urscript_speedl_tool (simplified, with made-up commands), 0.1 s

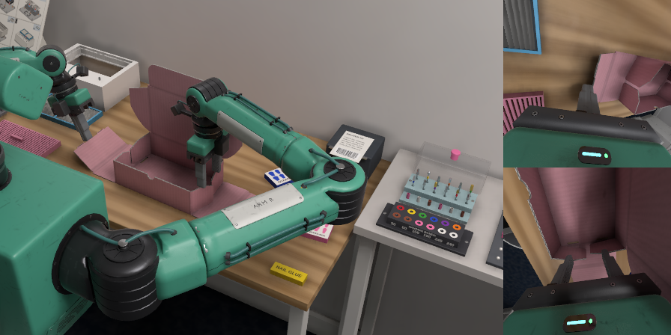R -66 916 1156, 1 100 0, 46 0 89, 57. L -391 947 1342, 34 92 -20, 80 -39 -45, 0. Base. Camera 993, 2 61 79, 100 -4 0

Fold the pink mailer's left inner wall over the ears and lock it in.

right: speedl(in_tool([0.000, 0.000, 0.000, 0.00, 0.00, 0.00]), a=5)
right: rq_move(122)
left: speedl(in_tool([-0.001, 0.093, 0.016, -0.26, 0.05, 0.02]), a=5)
left: rq_move(255)
set_base([0.000, 0.000, 0.00])
